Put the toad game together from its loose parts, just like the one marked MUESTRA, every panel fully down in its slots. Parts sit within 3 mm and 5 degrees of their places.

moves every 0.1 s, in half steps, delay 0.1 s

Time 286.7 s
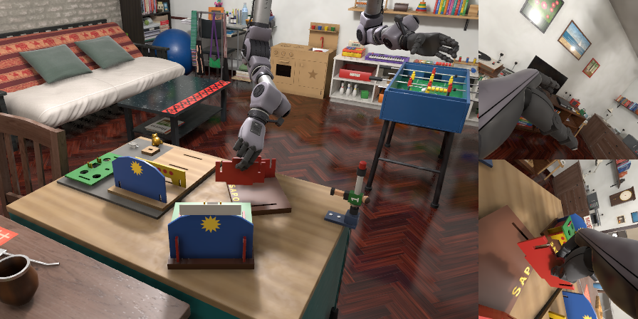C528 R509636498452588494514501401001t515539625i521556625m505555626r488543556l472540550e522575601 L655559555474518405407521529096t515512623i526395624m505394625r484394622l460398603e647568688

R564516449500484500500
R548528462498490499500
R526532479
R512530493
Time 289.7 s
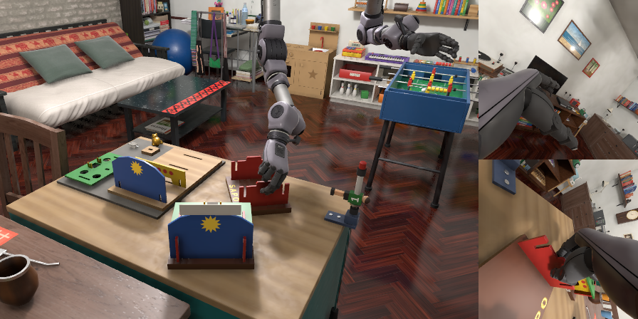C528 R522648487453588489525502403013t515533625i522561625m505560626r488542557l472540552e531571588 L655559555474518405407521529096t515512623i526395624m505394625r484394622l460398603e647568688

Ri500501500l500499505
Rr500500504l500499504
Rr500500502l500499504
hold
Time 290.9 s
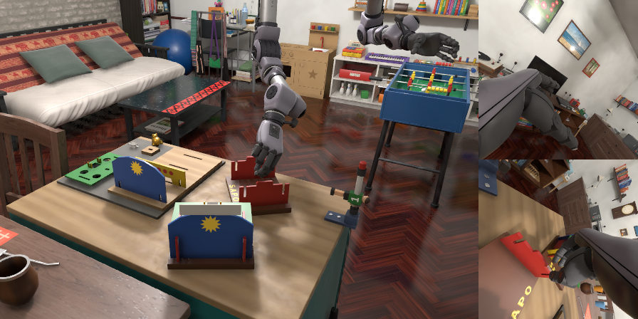C528 R513631491453588493516501401017t515531625i522563625m505563626r489540566l473538559e523574597 L655559555474518405407521530096t515512623i526395624m505394625r484394622l460398603e648568688

R408488536501524503500
R405498537499526502500
R406504538500526500500
R405508537500526500500
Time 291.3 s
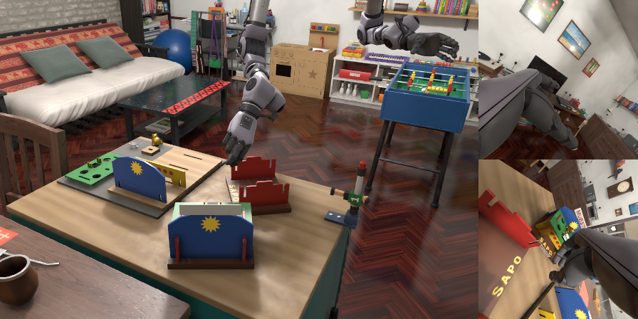C528 R492630500453588503497501400017t515531625i522563625m505563626r489540566l473538559e509573602 L655559555474518405407521530096t515512623i526395624m505394625r484394622l460398603e648568688

R408506536499526502500
R404506538501528503500
R406508538501526503500
R405508537499526502500
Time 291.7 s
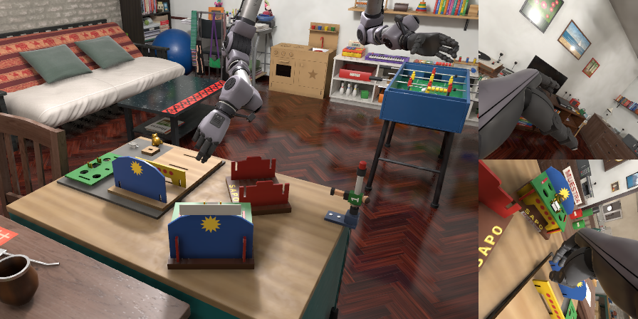C528 R471632508453588512477500403017t515531625i522563625m505563626r489540566l473538559e497569605 L655559555474518405407521530096t515512623i526395624m505394625r484394622l460398603e648568688

R406508538500526500500
R408510536500524500500
R409516537499522502500
R420522532501516503500
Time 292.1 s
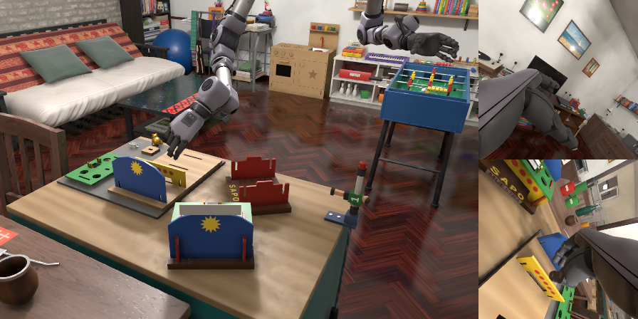C528 R450634516456588520459500409017t515531625i522563625m505563626r489540566l473538559e487565606 L655559555474518405407521530096t515512623i526395624m505394625r484394622l460398603e648568688

R435526528502512501500
R457528517500508500500
R473532511
R489520505
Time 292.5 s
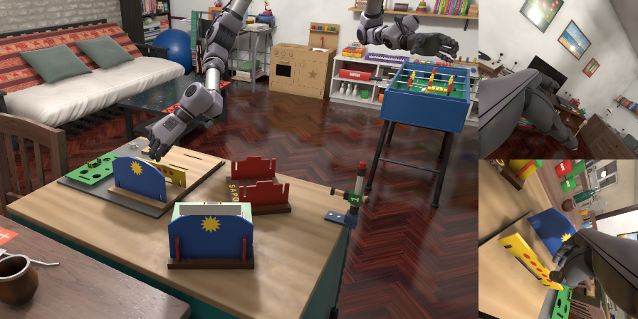C528 R439641520457587523453500412017t515531625i522563625m505563626r489540566l473538559e485563604 L655559555474518405407521529096t515512623i526395624m505394625r484394622l460398603e647568688

R499506502
hold
hold
R503514499
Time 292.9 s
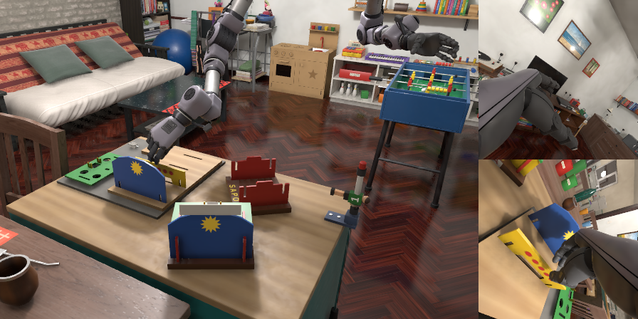C528 R439641521457587523453500412017t515531625i522563625m505563626r489540566l473538559e486564603 L655559555474518405407521529096t515512623i526395624m505394625r484394622l460398603e647568688

R503528499
R503536499
R500534500497500501500
R500530500
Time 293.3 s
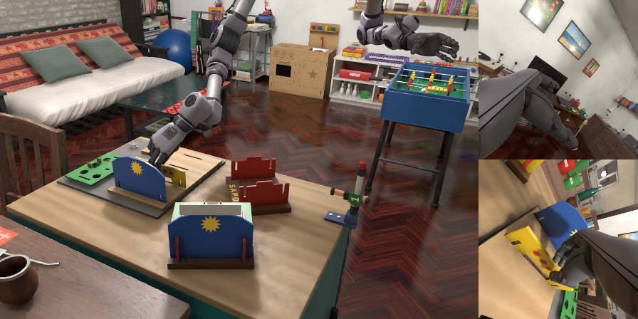C528 R439649520457587522453500412017t515531625i522563625m505563626r489540566l473538559e491565599 L655559555474518405407521529096t515512623i526395624m505394625r484394622l460398603e647568688

R500522500
R500510500
hold
hold
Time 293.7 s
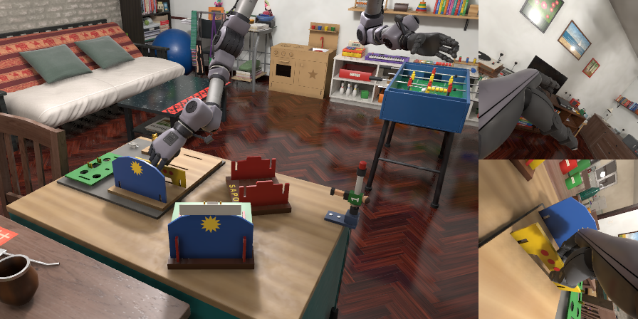C528 R439651521457587522453499412017t515531625i522563625m505563626r489540566l473538559e492566597 L655559555474518405407521529096t515512623i526395624m505394625r484394622l460398603e647568688

Rt500503500i500498500m500497500
Rt500506500i500495500m500494500
Rt500506500
Rt500506500i500495500m500494500
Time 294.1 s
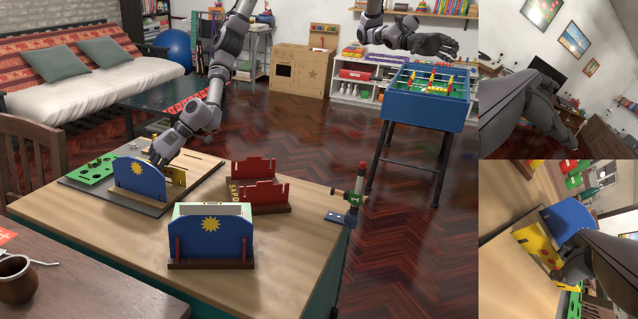C528 R439651521457588522453499412008t515536625i521559625m505558626r489540566l473538559e492566597 L655559555474518405407521529096t515512623i526395624m505394625r484394622l460398603e647568688

Rt500506500i500495500m500494500
Rt500506500i500495500m500494500
Rt500501499i499494500m500499499
Rt501509497i500498499m500496498
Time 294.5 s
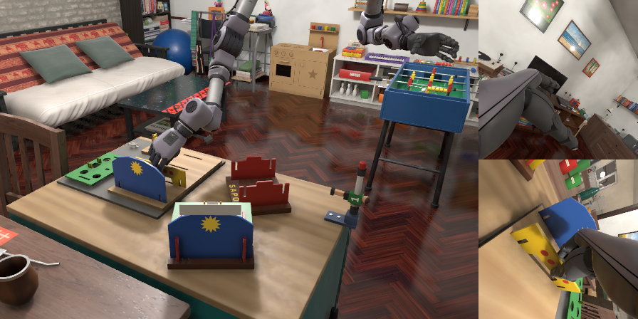C528 R439651520457588522453499411003t514537626i521555626m505555627r489540566l473538559e492566597 L655559555474518405407521529096t515512623i526395624m505394625r484394622l460398603e647568688

R499502502t502515494i500496497m500494496r500500497l500500498
Rt502520493i500494496m500492496
Rt502518494r500500497l500500497
R501492498i499492497m500491496r500500497
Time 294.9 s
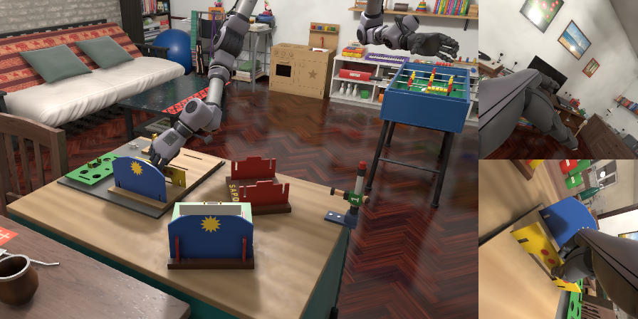C528 R439652521457587522453499412001t514539625i521556625m505555626r489540563l473538557e492566597 L655559555474518405407521529096t515512623i526395624m505394625r484394622l460398603e647568688

R501482498l500500498
R498472499r500500497l500500498
R498468499
R500478500r500501497l500501498
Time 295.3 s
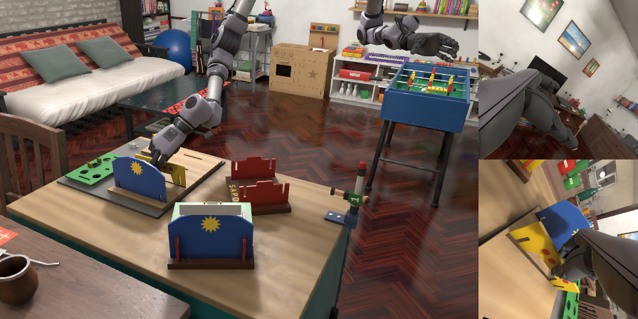C528 R439646520457588522453499412001t514540625i521556625m505555626r489540560l473538555e489565601 L655559555474518405407521529096t515512623i526395624m505394625r484394622l460398603e648568688

hold
Rr500501498l500501498
hold
R501498498r500501498l500501498
R512494496500494500500
